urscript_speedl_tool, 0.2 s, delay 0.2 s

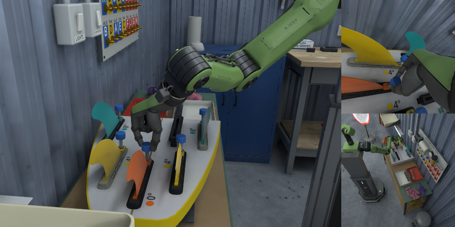R -52 327 641, 0 100 0, -78 -1 63, 11, tips 13 29 125, 16 64 125, 6 45 69, -10 42 62. Base. Camera 485, 0 36 93, 100 -1 0

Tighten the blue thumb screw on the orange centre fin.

speedl(in_tool([0.000, 0.000, 0.000, 0.00, 0.00, 0.00]), a=5)
rq_move(209)
set_thumb([-0.019, -0.004, 0.002])
set_index([0.021, 0.002, 0.000])
set_middle([0.000, 0.000, 0.000])
set_ring([0.000, 0.000, 0.000])
set_base([0.000, 0.000, 0.00])
